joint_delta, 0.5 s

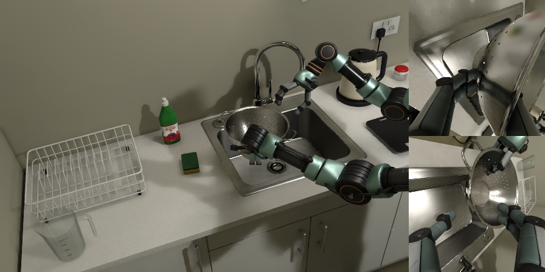R joints 37 12 91 46 -97 -23, 647 -178 1134, 39 56 -73, 66 39 65, 75, tips 0 -47 146, 12 45 147, -12 45 147. L joints 50 -10 52 25 -84 118, 701 19 1041, 23 -55 -81, 27 -76 59, 0, tips 0 9 145, 12 -4 146, -12 -5 146. Torso joints 825. Camera 276 1029 2021, 41 -66 -62, -88 -45 -10

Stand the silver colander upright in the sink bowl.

R537407526311403410501t500500500i500500500m500500500 L501498497511499490500t500480489i500515492m500516491
